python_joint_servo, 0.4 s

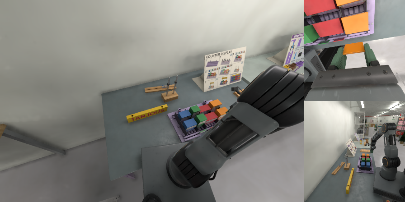R joints 60 17 112 6 50 -76, 282 -352 171, 8 2 -100, 21 -98 0, 50. Torso joints 549. Base. Camera 14 157 709, 61 -8 -79, -13 -99 0
arm.servo_j([1.043, 0.299, 1.951, 0.102, 0.869, -1.320])
arm.gripper.move(0.050)
torso.move(0.549)
base.move(0.000, 0.000, 0.000)

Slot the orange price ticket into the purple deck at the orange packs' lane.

arm.servo_j([1.090, 0.466, 1.974, 0.119, 0.680, -1.395])
arm.gripper.move(0.045)
